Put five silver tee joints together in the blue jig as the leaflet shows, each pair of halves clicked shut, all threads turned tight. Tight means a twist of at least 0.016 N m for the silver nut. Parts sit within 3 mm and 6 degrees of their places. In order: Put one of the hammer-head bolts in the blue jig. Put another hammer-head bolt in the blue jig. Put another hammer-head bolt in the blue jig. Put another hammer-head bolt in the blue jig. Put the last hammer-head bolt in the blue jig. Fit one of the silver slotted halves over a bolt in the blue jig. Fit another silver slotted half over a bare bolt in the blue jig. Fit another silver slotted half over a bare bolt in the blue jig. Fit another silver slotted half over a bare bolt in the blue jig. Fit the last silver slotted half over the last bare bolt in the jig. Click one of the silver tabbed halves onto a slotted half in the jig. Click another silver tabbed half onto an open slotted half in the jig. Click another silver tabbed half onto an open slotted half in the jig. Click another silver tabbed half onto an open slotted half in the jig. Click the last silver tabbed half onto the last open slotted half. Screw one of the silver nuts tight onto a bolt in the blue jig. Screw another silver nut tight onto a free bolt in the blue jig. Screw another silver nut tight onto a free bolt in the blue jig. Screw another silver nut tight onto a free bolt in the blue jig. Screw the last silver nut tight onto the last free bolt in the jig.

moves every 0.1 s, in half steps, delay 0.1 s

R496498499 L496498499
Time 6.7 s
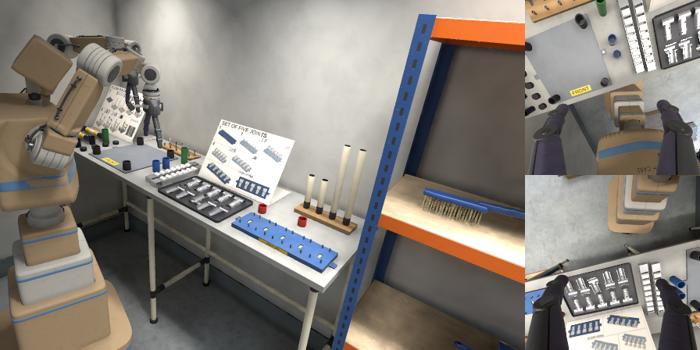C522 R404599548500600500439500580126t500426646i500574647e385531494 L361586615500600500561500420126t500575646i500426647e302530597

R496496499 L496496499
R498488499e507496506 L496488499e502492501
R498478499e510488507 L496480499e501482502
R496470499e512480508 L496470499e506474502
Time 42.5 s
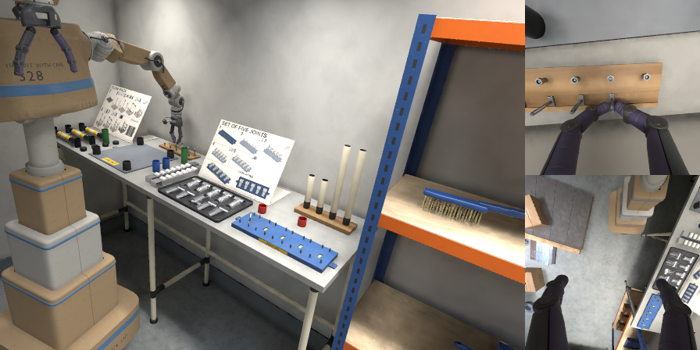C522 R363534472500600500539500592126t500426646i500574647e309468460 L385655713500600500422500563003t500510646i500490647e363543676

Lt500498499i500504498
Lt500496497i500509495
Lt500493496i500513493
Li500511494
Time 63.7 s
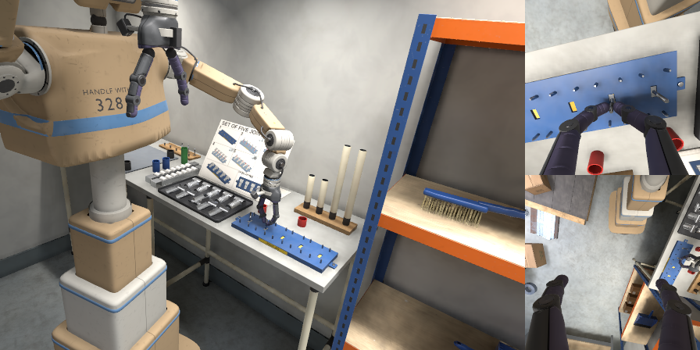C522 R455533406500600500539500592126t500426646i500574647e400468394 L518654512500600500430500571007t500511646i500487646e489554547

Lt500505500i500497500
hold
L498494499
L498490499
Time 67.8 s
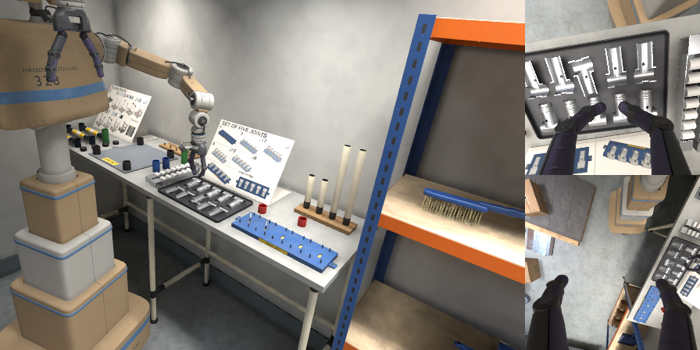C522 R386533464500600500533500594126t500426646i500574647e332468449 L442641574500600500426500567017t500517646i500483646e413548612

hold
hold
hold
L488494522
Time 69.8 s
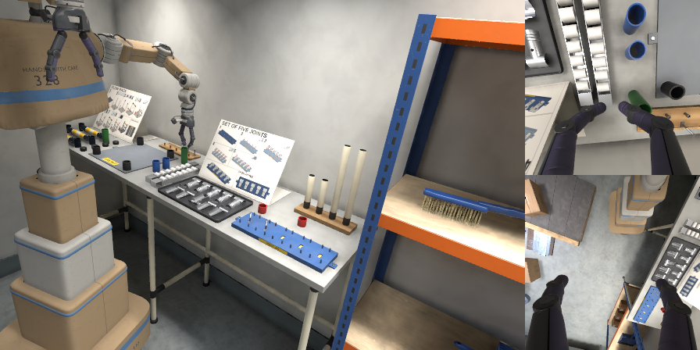C522 R386533464500600500533500594126t500426646i500574647e332468449 L414634650500600500423500564017t500517646i500483646e373531670

L461504601
L461506601500498500500
L463508602
L463512602
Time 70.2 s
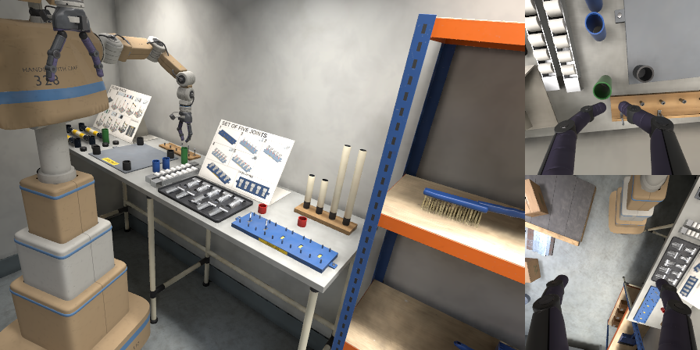C522 R386533464500600500533500594126t500426646i500574647e332468449 L406636672500600499423500564017t500517646i500483646e365528673

L464516600502498499500
L468520593
L471526581500498500500
L476532566500498500500
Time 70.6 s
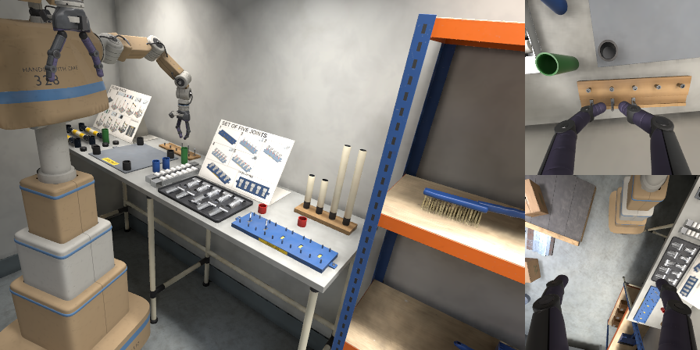C522 R386533464500600500533500594126t500426646i500574647e332468449 L400640693500600500422500563017t500517646i500483646e367530672

L483532545502498499500
L489524524
L493516509
L496508501
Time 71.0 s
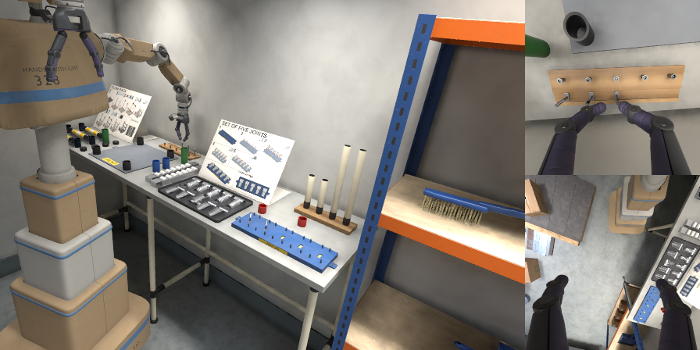C522 R386534464500600500533500594126t500426646i500574647e332468448 L397647702500600500422500562017t500517646i500483646e371536670

hold
hold
hold
hold
hold
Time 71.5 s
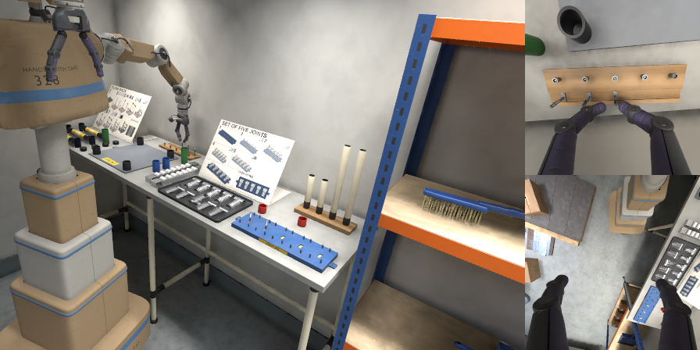C522 R386533464500600500533500594126t500426646i500574647e332468449 L397648702500600500422500562017t500517646i500483646e371536670

L499498496
hold
hold
hold
L495504505
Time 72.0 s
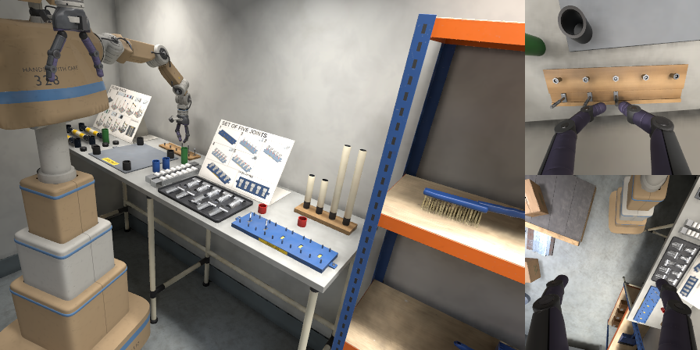C522 R386534464500600500533500594126t500426646i500574647e332468449 L397648702500600500422500562017t500517646i500483646e371536670

L491514510
L491520510
L495522505
L498518501
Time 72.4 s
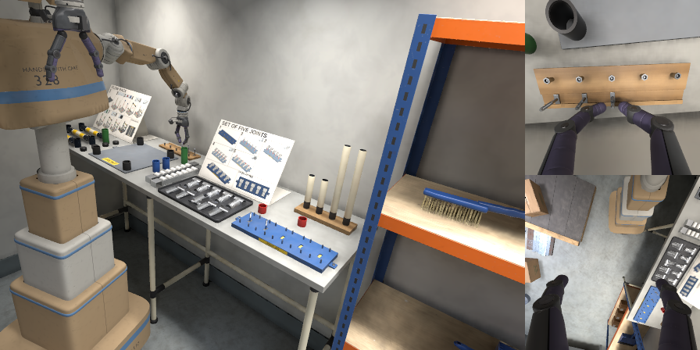C522 R386533464500600500533500594126t500426646i500574647e332468449 L396653704500600500422500562017t500517646i500483646e373541668

L498510499
hold
hold
hold
hold
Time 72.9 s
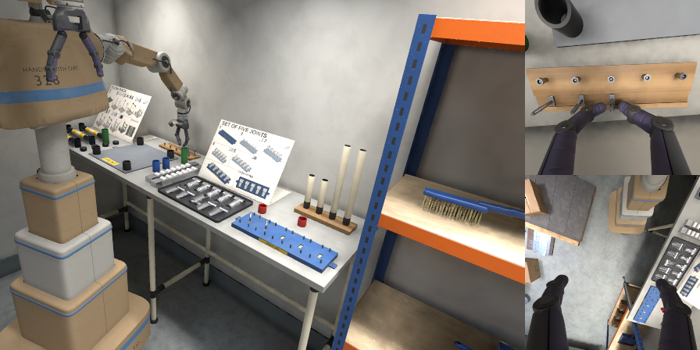C522 R386533464500600500533500594126t500426646i500574647e332468449 L396654704500600500422500562017t500517646i500483646e374543668

Lt500496500i500504500
hold
L497496497t500496500i500504500
Lt500496500i500504500
Lt500496500i500504500
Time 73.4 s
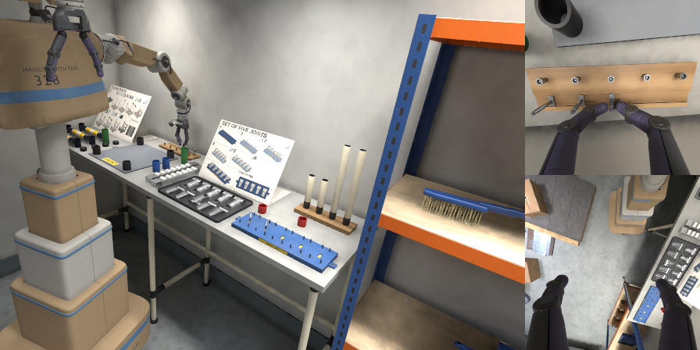C522 R386533464500600500533500594126t500426646i500574647e332468449 L396655704500600500422500562009t500513646i500487646e374542668

Lt500496500i500504500
Lt500496500i500504500
Lt500499500i500501500
Lt500497498i500506497
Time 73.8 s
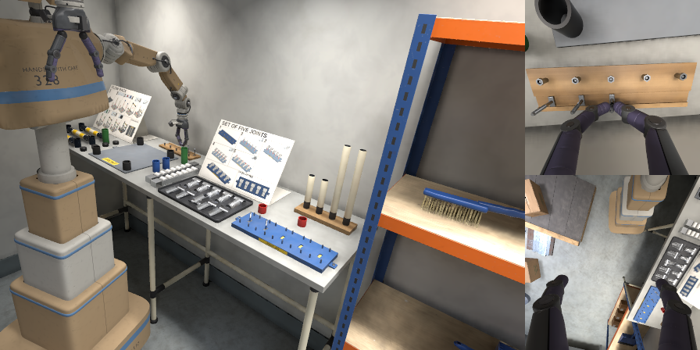C522 R386533464500600500533500594126t500426646i500574647e332468449 L396654704500600500422500562003t500509646i500489647e374542668

Lt500494497i500511495
Lt500493497
L498494499t500493497
hold
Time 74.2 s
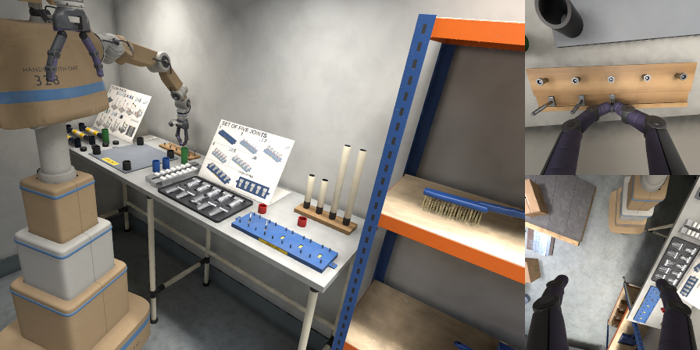C522 R386533464500600500533500594126t500426646i500574647e332468449 L396654704500600500422500562001t500509646i500491646e374542668

hold
L497494497t500496498i500506497
Lt500498499i500504499
hold
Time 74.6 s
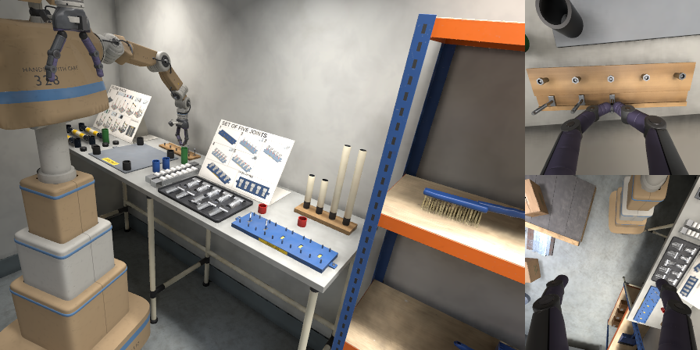C522 R386533464500600500533500594126t500426646i500574647e332468449 L396654704500600500422500562002t500509646i500491646e373542668

Lt500497499i500504499
L499496498
hold
hold
hold
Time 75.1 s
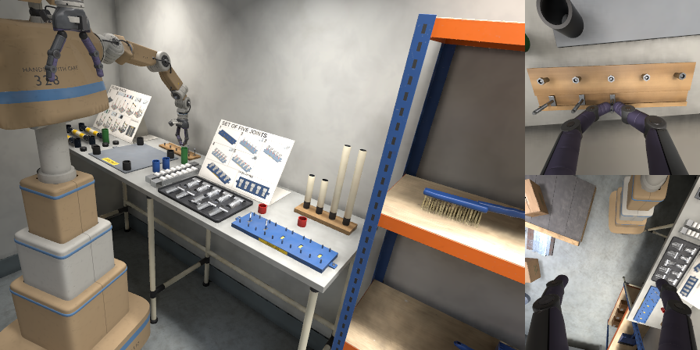C522 R386533464500600500533500594126t500426646i500574647e332468449 L396654704500600500422500562002t500509646i500490646e373542668

Lt500499499i500502499
Lt500501500i500501500
L496498499t500502500i500498500
Lt500504500i500495500
L499498498t500506500i500493500
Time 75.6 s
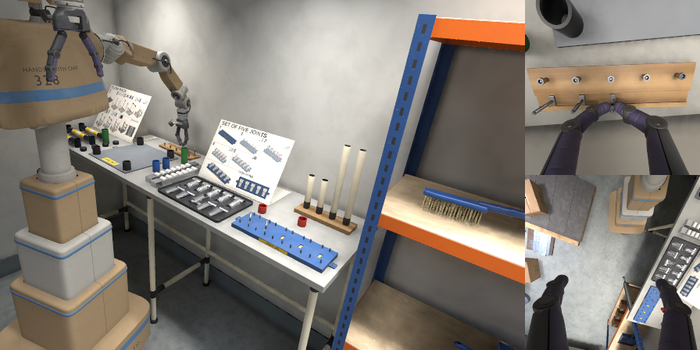C522 R386533464500600500533500594126t500426646i500574647e332468449 L396654704500600500422500562006t500511646i500489647e373542668

L499498498i500495500
hold
L496496499
Lt500501500
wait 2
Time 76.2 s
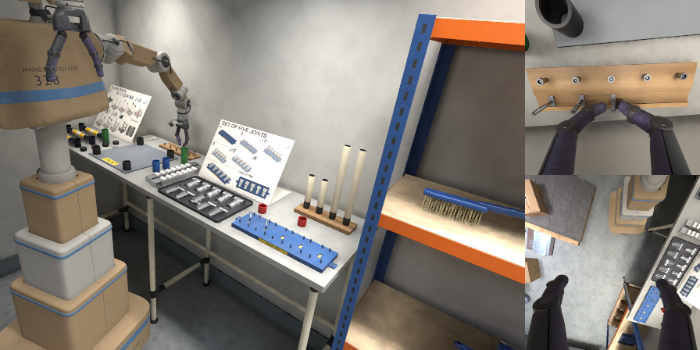C522 R386533464500600500533500594126t500426646i500574647e332468449 L396654704500600500422500562017t500517646i500484647e374543668

L496496501
L495496503
hold
hold
hold
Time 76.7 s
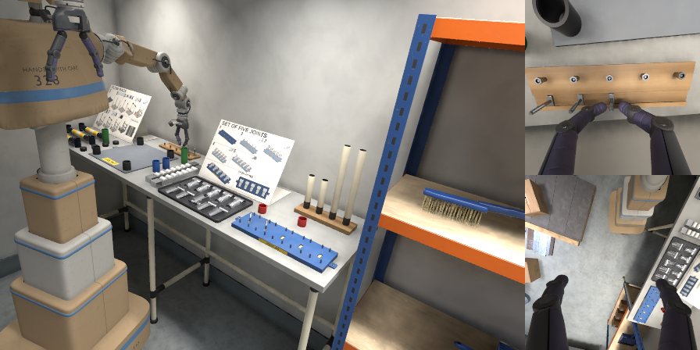C522 R386533464500600500533500594126t500426646i500574647e332468449 L396655705500600500422500562017t500517646i500484647e374543668

Lt500495500i500505500
hold
Lt500495500i500505500
Lt500495500i500505500
Lt500495500i500505500
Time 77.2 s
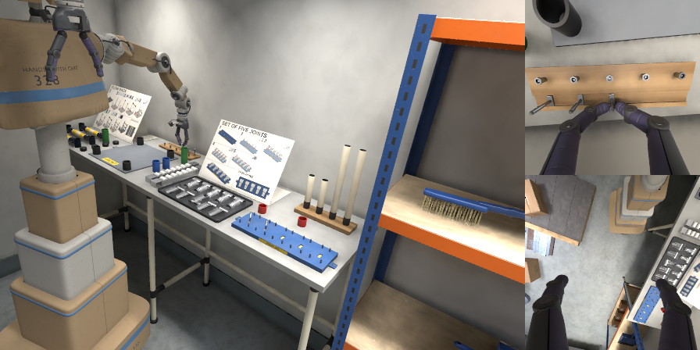C522 R386533464500600500533500594126t500426646i500574647e332468449 L396654705500600500422500562006t500511646i500489647e374543668

Lt500495500i500505500
Lt500499499i500503498
Lt500496498i500508496
Lt500493496i500513494
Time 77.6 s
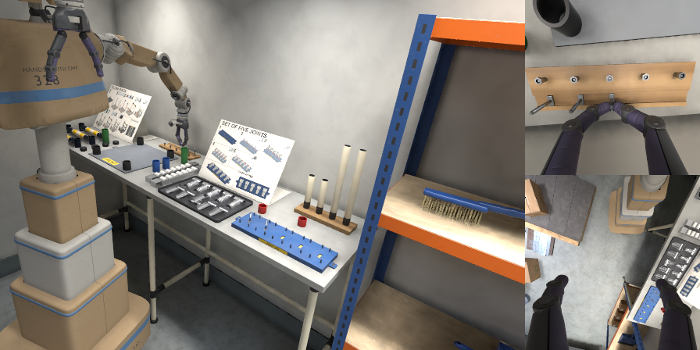C522 R386534464500600500533500594126t500426646i500574647e332468449 L396654705500600500422500562003t500510646i500491647e374543668

Li500511495
hold
hold
hold
L498494499
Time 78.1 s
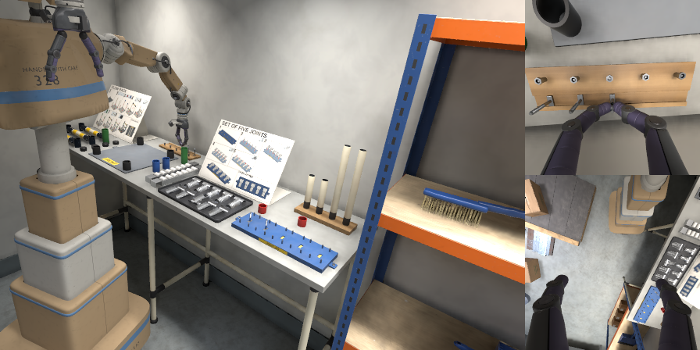C522 R386533464500600500533500594126t500426646i500574647e332468449 L396655705500600500422500562001t500509646i500491646e374543668

L498492499
hold
L497496497
hold
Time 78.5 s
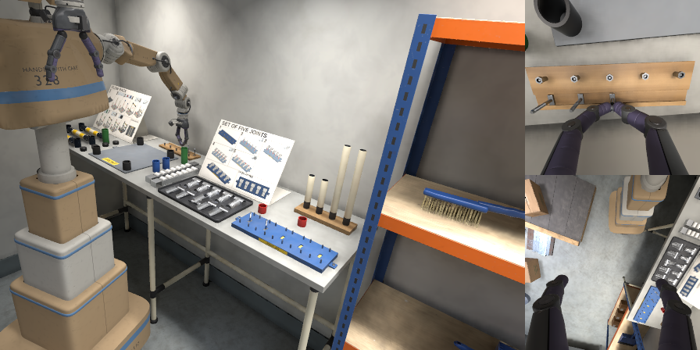C522 R386533464500600500533500594126t500426646i500574647e332468449 L396654705500600500422500562001t500509646i500491646e373542668

hold
L497482497
L499466496
L503450490
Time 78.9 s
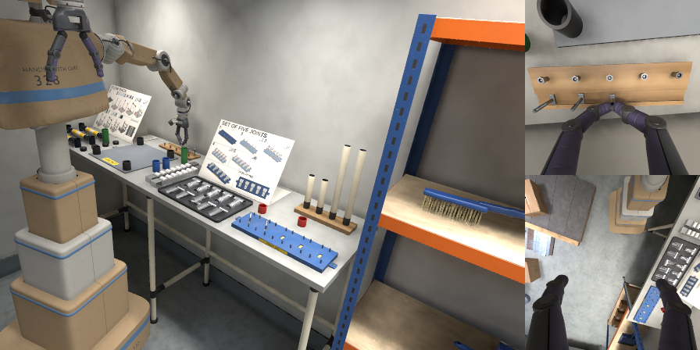C522 R386533464500600500533500594126t500426646i500574647e332468449 L396651705500600500422500562001t500509646i500491646e372539669

L508438479
L519428460
L532428438
L540436422
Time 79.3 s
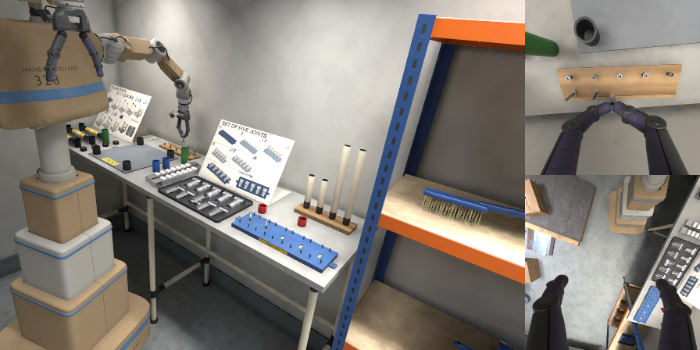C522 R386533464500600500533500594126t500426646i500574647e332468449 L401637697501600501422500562001t500509646i500491646e366529673

L545450411
L547464407
L547474405
L548482401
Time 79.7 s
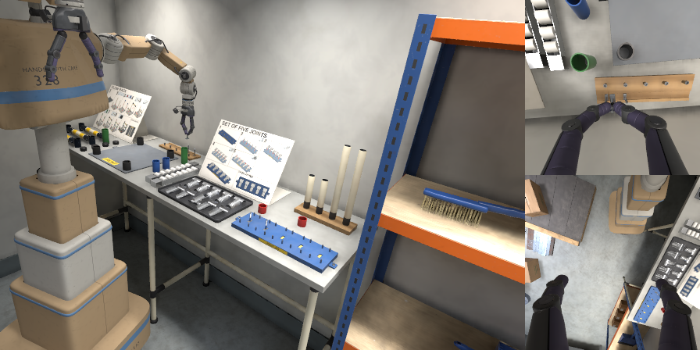C522 R386534464500600500533500594126t500426646i500574647e332468449 L411629677500600501422500562001t500509646i500491646e366527672

L546488401
L540494399499498502500
L537500398
L533508397
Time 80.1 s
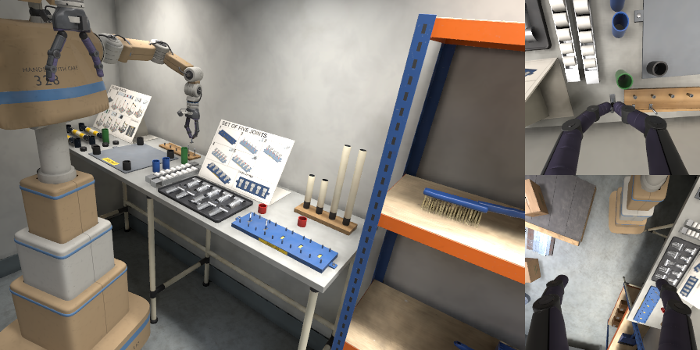C522 R386534464500600500533500594126t500426646i500574647e332468449 L420628656500600501421499561001t500509646i500491646e376532668

L530512392
L526516397
L524518397e561526453
L525518395498502499500
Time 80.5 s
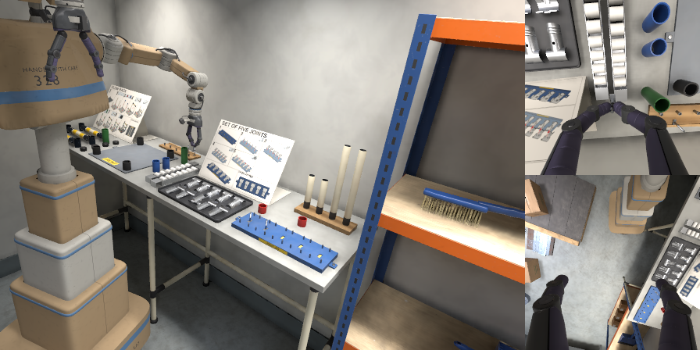C522 R386533464500600500533500594126t500426646i500574647e332468449 L427633633499600500421499561001t500509646i500491646e388539659

L526514397499504498500
L525514395
L523512394500502500500
L524508392500502500500e556518416
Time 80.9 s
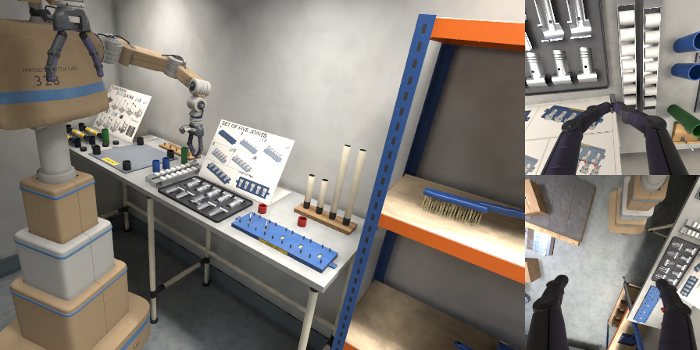C522 R386533464500600500533500594126t500426646i500574647e332468449 L433636611499600500422500563001t500509646i500491646e400545646

L524506392e554508409
L524502392
L521498394e541502404
L518494399501498498500e536496402
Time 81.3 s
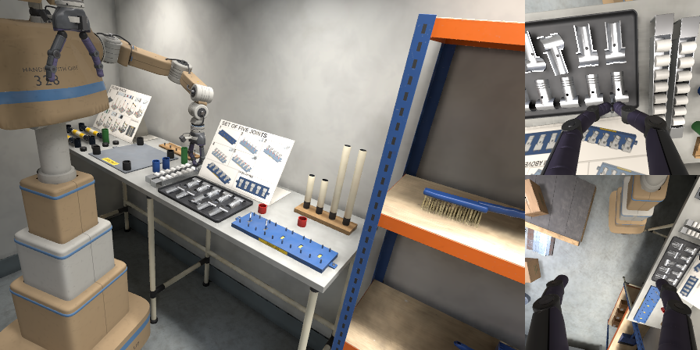C522 R386534464500600500533500594126t500426646i500574647e332468449 L439638588499600500423499563001t500509646i500491646e410546626

L518490403e527496404
L514490421
L509492436498498499500
L505492460
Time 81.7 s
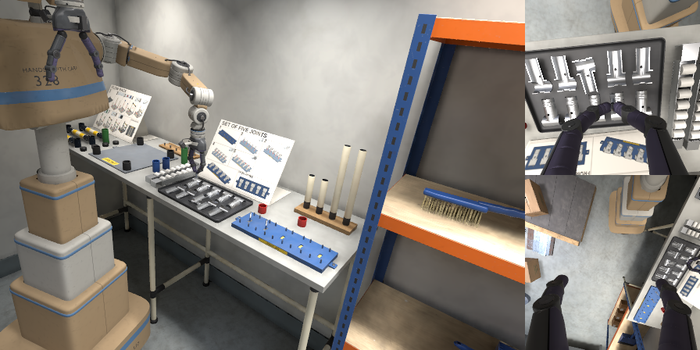C522 R386533464500600500533500594126t500426646i500574647e332468449 L442637570499600500422500562001t500509646i500491646e414546609

L501494475501498498500
L499496489
hold
hold
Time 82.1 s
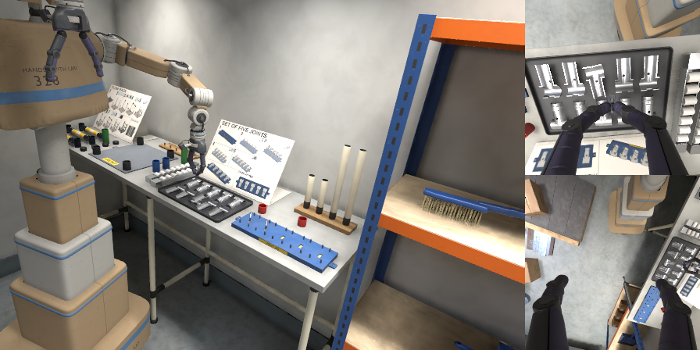C522 R386533464500600500533500594126t500426646i500574647e332468449 L443636567500600500421500561001t500509646i500491646e414546606

hold
hold
hold
L496496501
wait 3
B501500500
B503499500
